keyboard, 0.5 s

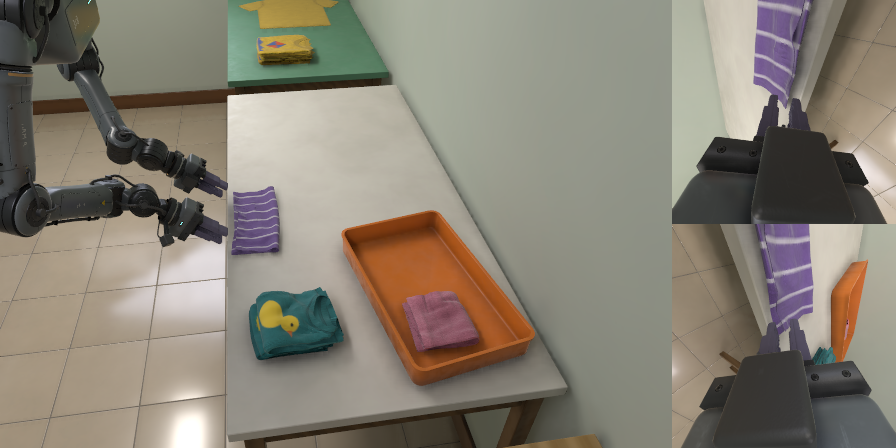R -293 887 1049, 78 61 13, 61 -79 9, 18. L -325 888 1252, 78 62 12, -61 79 -10, 19. Base. Camera 933, 0 63 78, 100 0 0

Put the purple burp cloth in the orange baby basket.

R> d5 r7 j3 z33 L> d4 r7 k1 j3 z33
